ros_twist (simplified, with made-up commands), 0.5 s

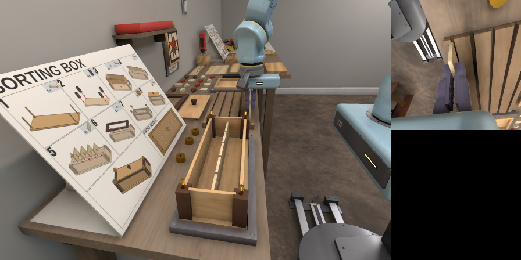R 436 -57 59, 0 0 -100, 100 0 0, 4. Base. Camera 443 574 297, 23 -86 -46, -97 -22 -7

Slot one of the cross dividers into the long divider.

twist: {linear: {x: 0.010, y: 0.099, z: 0.134}, angular: {x: -0.01, y: -0.01, z: 0.48}}
gripper: {position: 0.000}
cmd_vel: {linear: {x: 0.000, y: 0.000}, angular: {z: 0.000}}
